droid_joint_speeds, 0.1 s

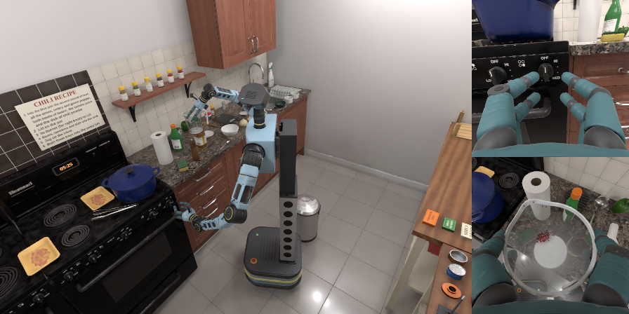R joints 102 64 -69 111 -104 89 -45, 543 -281 1271, 66 -1 -75, -1 -100 0, 112, tips 19 -67 128, 19 67 129, -19 60 133, -19 -62 132. L joints 15 39 -50 68 28 37 100, 565 202 858, 84 -54 3, -54 -84 -7, 32, tips 18 24 131, 19 -24 131, -19 -24 131, -19 24 131. Torso joints 763. Base. Camera -104 1263 1984, 20 -81 -56, -98 -17 -10

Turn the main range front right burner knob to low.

[0.00, 0.00, 0.00, 0.00, 0.00, 0.00, 0.00, 0.08, 0.000, 0.000, 0.000, 0.000, 0.000, 0.000, 0.000, 0.000, 0.000, 0.000, 0.000, 0.000, 0.00, 0.00, 0.00, 0.00, 0.00, 0.00, 0.00, 0.72, 0.000, 0.000, 0.000, 0.000, 0.000, 0.000, 0.000, 0.000, 0.000, 0.000, 0.000, 0.000, 0.000, 0.000, 0.000, 0.00]
